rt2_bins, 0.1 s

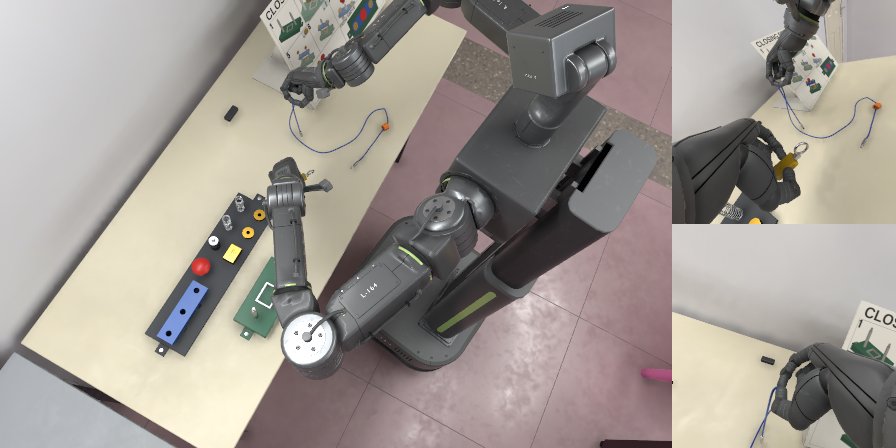R 523 78 158, 1 37 -93, 100 -5 0, 0, tips 15 33 91, 18 42 92, 6 38 53, -8 36 47, -18 35 43. L 395 212 134, -16 -31 -94, -88 48 -1, 6, tips 15 -26 91, 15 -50 92, 6 -38 53, -8 -36 47, -18 -35 43. Base. Camera 80 642 1292, 15 -32 -94, -79 -60 8

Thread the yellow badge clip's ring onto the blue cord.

0 128 128 128 128 128 128 255 128 128 128 128 128 128 128 128 128 128 128 128 128 128 128 128 128 128 128 128 128 255 128 128 128 128 128 128 128 128 128 128 128 128 128 128 128 128 128 128
